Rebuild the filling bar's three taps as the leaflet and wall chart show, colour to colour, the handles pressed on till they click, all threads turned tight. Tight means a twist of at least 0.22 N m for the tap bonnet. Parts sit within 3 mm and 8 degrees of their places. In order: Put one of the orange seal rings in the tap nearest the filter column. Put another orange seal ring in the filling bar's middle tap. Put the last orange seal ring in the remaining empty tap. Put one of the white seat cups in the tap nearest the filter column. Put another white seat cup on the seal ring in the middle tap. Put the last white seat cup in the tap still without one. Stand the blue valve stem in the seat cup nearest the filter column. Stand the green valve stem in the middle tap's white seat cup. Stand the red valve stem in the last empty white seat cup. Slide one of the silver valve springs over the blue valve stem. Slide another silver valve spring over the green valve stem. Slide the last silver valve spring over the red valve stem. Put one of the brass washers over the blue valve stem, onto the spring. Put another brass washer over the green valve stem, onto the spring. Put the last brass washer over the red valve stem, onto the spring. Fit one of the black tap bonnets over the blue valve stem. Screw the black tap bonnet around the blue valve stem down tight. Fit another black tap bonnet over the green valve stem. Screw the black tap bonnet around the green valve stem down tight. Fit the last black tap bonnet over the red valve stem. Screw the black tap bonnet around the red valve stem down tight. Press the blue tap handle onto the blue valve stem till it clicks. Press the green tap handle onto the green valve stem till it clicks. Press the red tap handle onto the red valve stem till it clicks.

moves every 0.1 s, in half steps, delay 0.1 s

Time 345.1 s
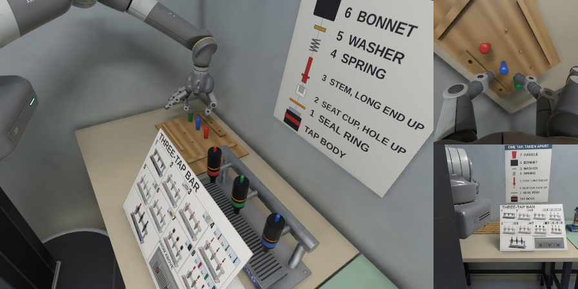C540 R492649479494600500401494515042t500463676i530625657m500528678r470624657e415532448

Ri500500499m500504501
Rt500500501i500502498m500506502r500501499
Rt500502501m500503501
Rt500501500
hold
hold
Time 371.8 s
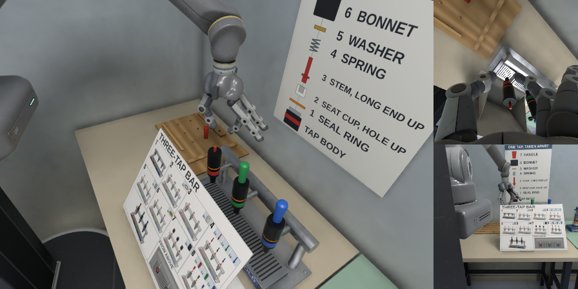C540 R513616411505600498591495459037t500469675i530622660m500529678r470625657e427494409

R478552594
R480554592
R480556594
R478556594
R478556592
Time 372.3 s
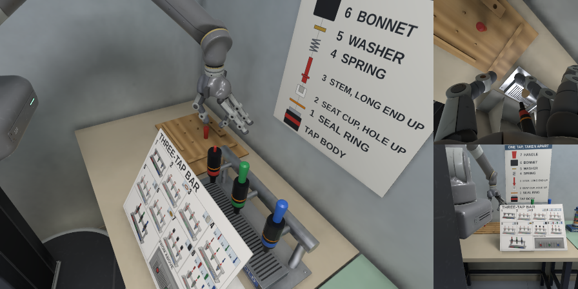C540 R507631438504600498591495460037t500469675i530622660m500529678r470625657e426504423

R480556588
R482554581
R485546567
R491536545
R496522524
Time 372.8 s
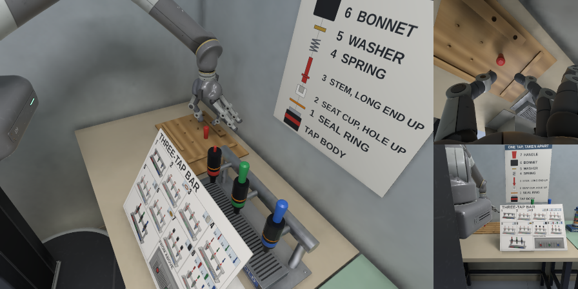C540 R502646461504600497591495460037t500469675i530622660m500529678r470625657e425518434

hold
hold
hold
hold
R500500500
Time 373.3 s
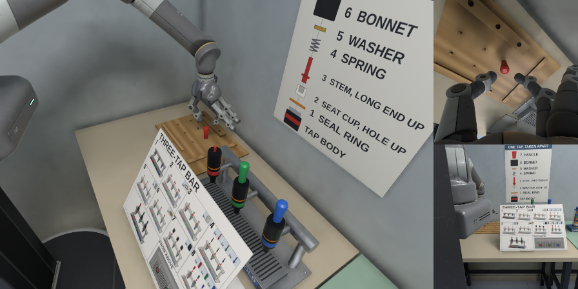C540 R501649464505600498591495460037t500469675i530622660m500529678r470625657e425521436

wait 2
R500518500
R500536500
R500544500
R500542502
R500534500
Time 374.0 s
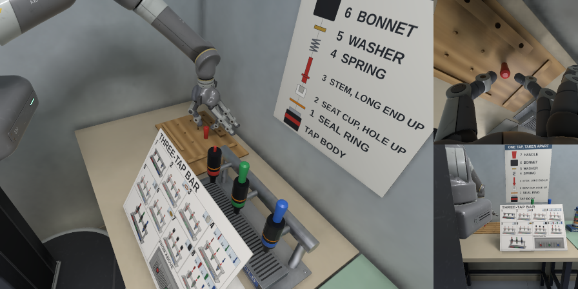C540 R501656464505600498591495460037t500469675i530622660m500529678r470625657e426525437

R500522498
R500510500
hold
hold
Rt500503501i500503497m500497501
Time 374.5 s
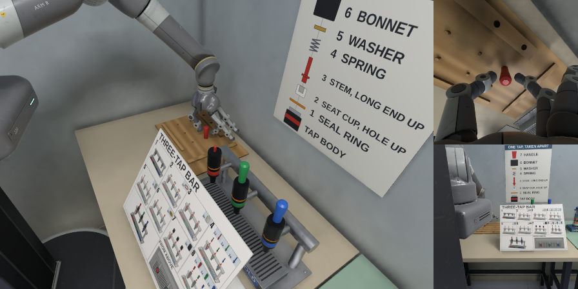C540 R501661464505600498591495460037t500469675i530622660m500529678r470625657e427529437

Rt500511501m500489501
Rm500489500
Rt500505500m500496500
Rt500505498i500502498m500493497r500498502
Rt500509496i500499501m500485494r500493506
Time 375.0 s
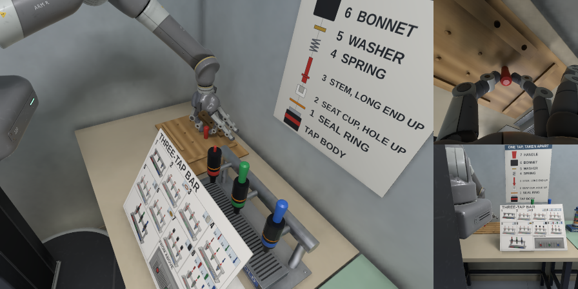C540 R501661464505600498591495460021t500477676i530621660m500521679r470625657e427529437

Rt500514494i500495504m500478491r500493506
Rt500513495i500493505r500492506
Ri500492506r500492506
Ri500492506r500492506
Ri500492505r500492505
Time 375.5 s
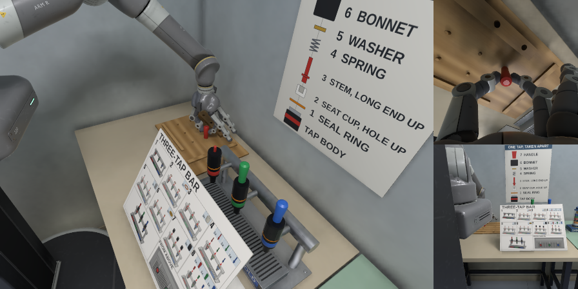C540 R501661464505600498591495460017t500479675i530613667m500519677r470614665e427529437

Ri500494504r500492505
Ri500498501r500492505
R500498500i500496502r500492505
R500484500i500497502r500492505
R500468498i500496502r500494503
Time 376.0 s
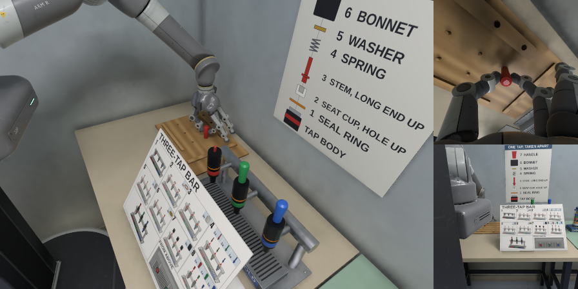C540 R501661464505600498591495460017t500479675i530604672m500519677r470602673e427529437

R501450488i500497502
R502438474
R503428456i500498501r500498501
R506426437i500500499r500498501
R507426427
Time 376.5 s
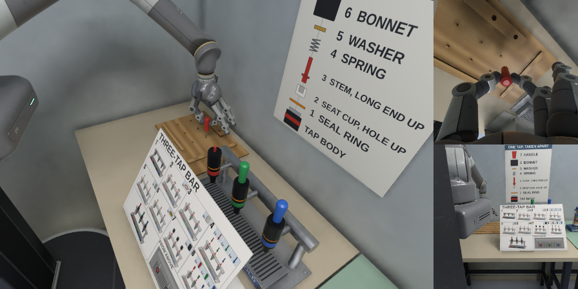C540 R502644457505600498591494460017t500479675i530600674m500519677r470597676e424517434

R507430423i500499500
R507434421i500495502r500499500
R506436419
R506438417
R508440415
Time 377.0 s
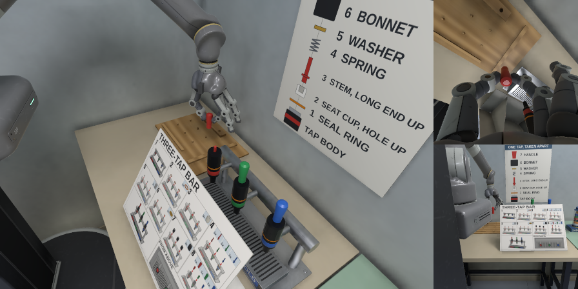C540 R504626435506600499591494460017t500479675i530596675m500519677r470595676e422500422

R508442415
R508444415
R506446413
R506448411
R508450411
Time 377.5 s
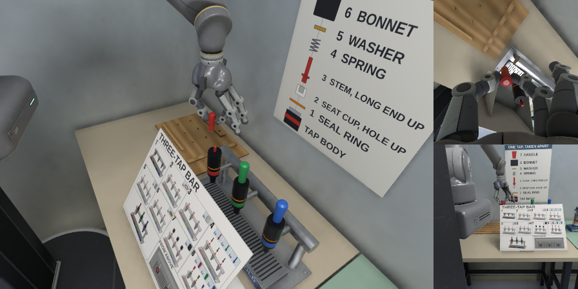C540 R506610411505600498591494460017t500479675i530596676m500519677r470595676e420488409

R508454411
R508460413
R506470419
R504488444
R504504466
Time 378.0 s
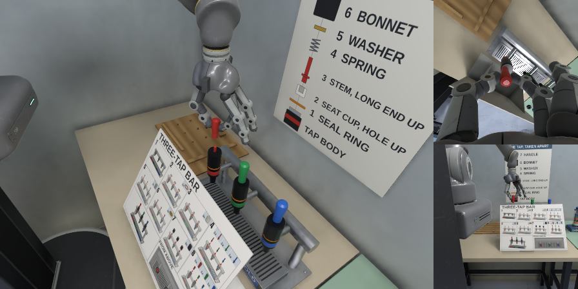C540 R508599388505600498591495460017t500479675i530596676m500519677r470595676e418481397

R503506486
hold
hold
hold
hold
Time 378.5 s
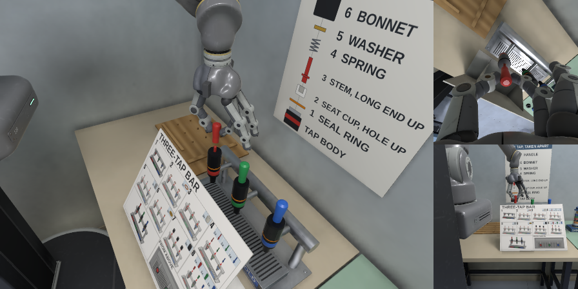C540 R508600385505600498591495460017t500479675i530596676m500519677r470595676e420481396

R498508500
R498516500
R498520500
R500518500
R500518500
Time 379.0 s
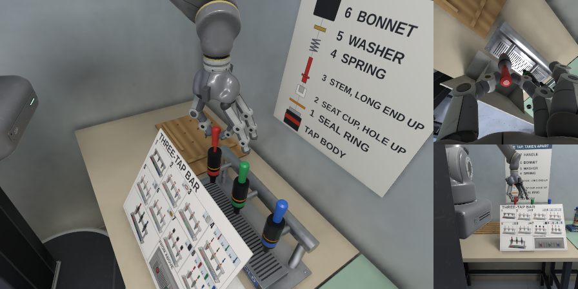C540 R508604385505600498591495460017t500479675i530596676m500519677r470595676e421482396

R500518500
R500516500
R500512500
R498506498
hold
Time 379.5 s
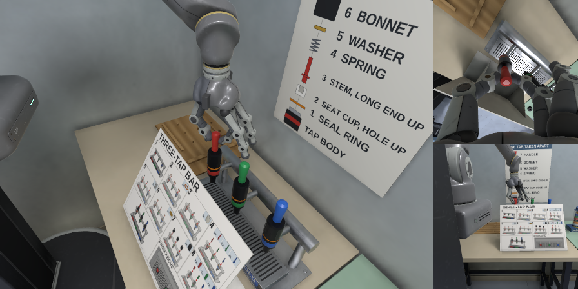C540 R508608385505600498591495460017t500479675i530596676m500519677r470595676e423484397

R500502500
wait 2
Rt500515494m500476490
Rt500520491m500469485r500501500
Rt500521491m500468485
R500506500i500499501r500499500
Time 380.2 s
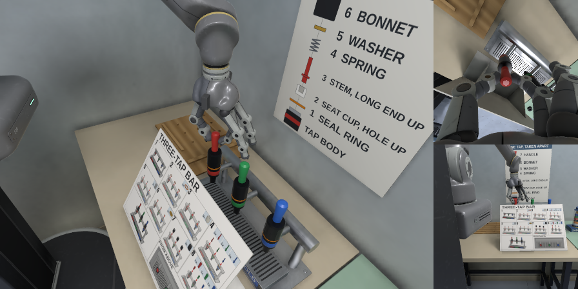C540 R508608385505600498591495460016t500479675i530596676m500518677r470595676e423484397

R500512500m500468484r500499500
R500516500
R500518500
R500518500
R498516500498500500500
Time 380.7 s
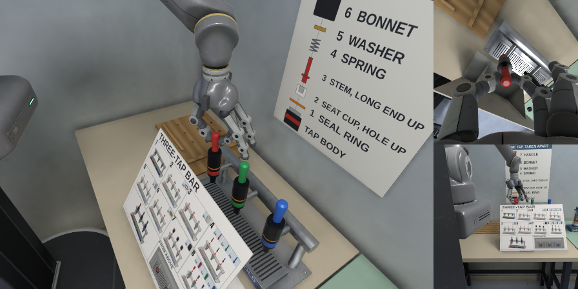C540 R508608385505600498591494460015t500480675i530595676m500518677r470595676e423484397

hold
hold
hold
R500510502
R500502502
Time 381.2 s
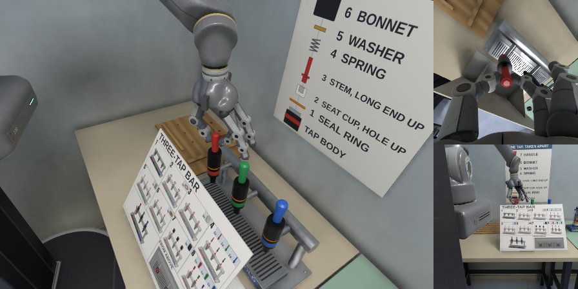C540 R508608385506600497591493460015t500480674i530595677m500518677r470595676e423484398

R500496500
R500492500
R500492500
hold
hold
Rt500511496m500483493
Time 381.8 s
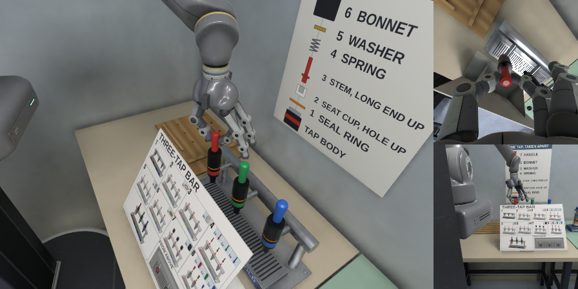C540 R508608385505600497591494460016t500479675i530595677m500518677r470595676e422484398

Rt500501500m500499500
Rt500499500m500501500
Rt500497500m500502500
Rt500497499m500503499
Rt500493500i500508496m500507500r500509496
Rt500493500i500517491m500507500r500517491
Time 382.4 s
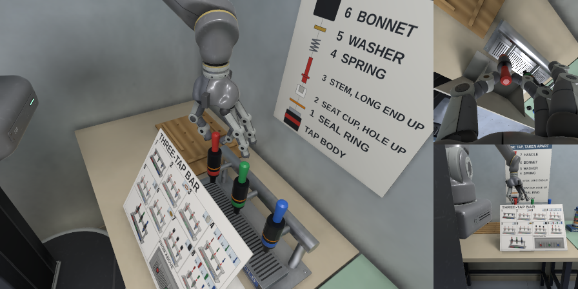C540 R508607385506600497591494460023t500475675i530595676m500522677r470595676e422484397

Ri500518489r500517490
Ri500515490r500516489
Ri500512491r500514489
R500490500i500511491r500511492
R500472500r500507494
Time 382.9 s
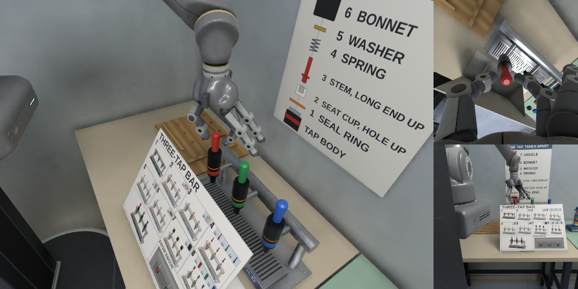C540 R508607385505600497591494460036t500469675i530619662m500528678r470619661e422484397

R496454498i500504496
R492444499i500502498
R484440497t500491500m500509500r500505496
R472444496t500483500i500501499m500517500r500505496
R454444495
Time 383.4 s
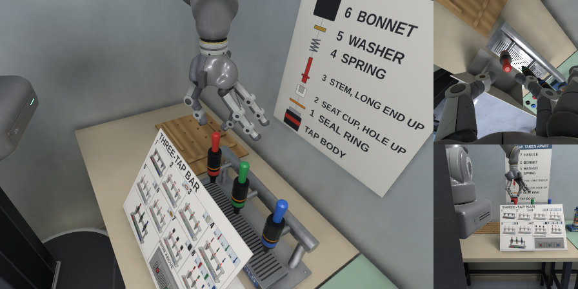C540 R505593385506600497591494460044t500465676i530624657m500533678r470621660e415478395

R433440491m500510500
R425438489t500495500r500501499
R427442491
R441454492
R460468495
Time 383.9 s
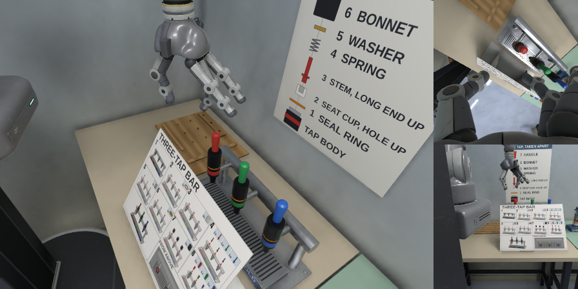C540 R487577383507600498591493460070t500453676i530624657m500545678r470624657e395466385

R478482498
hold
hold
hold
hold
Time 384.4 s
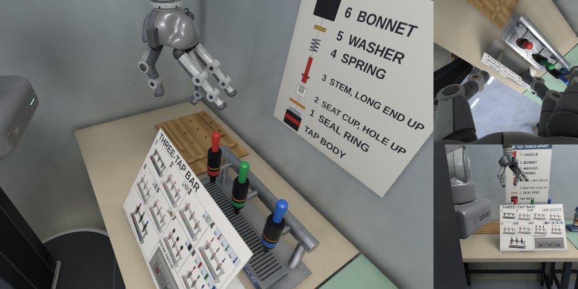C540 R483574382506600497591494460070t500452676i530624657m500545678r470625657e389464381

hold
hold
hold
hold
hold
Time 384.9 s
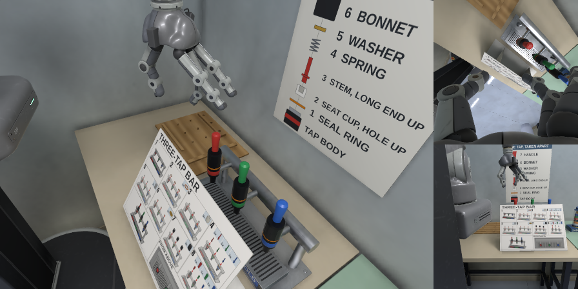C540 R483574382505600497591494460070t500452676i530624657m500545678r470625657e389464381

hold
hold
hold
hold
hold
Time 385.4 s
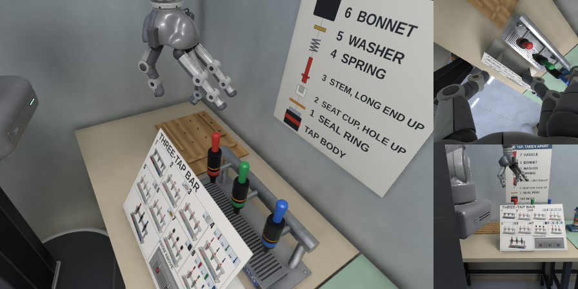C540 R483574382505600497591494460070t500452676i530624657m500545678r470625657e389464381

done
